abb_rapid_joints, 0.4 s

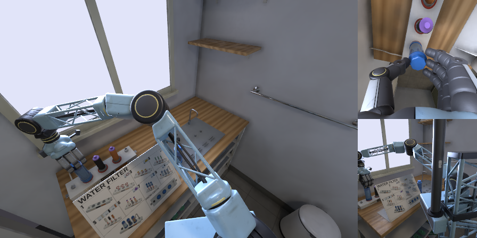R joints -30 59 63 69 -49 83 -145, 467 692 1016, -4 -6 -100, -62 -78 7, 37, tips 0 -30 176, 30 27 178, 0 31 179, -30 26 178. Torso joints 475. Base. Camera 25 195 1636, 76 -8 -64, -10 -99 0
MoveAbsJ [-29.7,59.4,62.7,68.9,-48.8,82.6,-144.9], vmax, fine, tool0;
g_MoveTo 37.2;
Set_thumb [0.0,-29.9,175.8];
Set_index [30.3,27.1,177.9];
Set_middle [0.0,30.6,178.8];
Set_ring [-30.3,26.3,178.0];
Set_torso [474.8];
Set_base [0.0,0.0,0.0];

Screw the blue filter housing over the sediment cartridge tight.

MoveAbsJ [-30.0,56.9,58.1,70.0,-43.4,78.5,-113.2], vmax, fine, tool0;
g_MoveTo 19.6;
Set_thumb [0.0,-18.7,172.8];
Set_index [30.3,21.5,176.6];
Set_middle [0.0,21.4,176.7];
Set_ring [-30.3,21.3,177.0];
Set_torso [476.0];
Set_base [0.3,0.0,0.0];
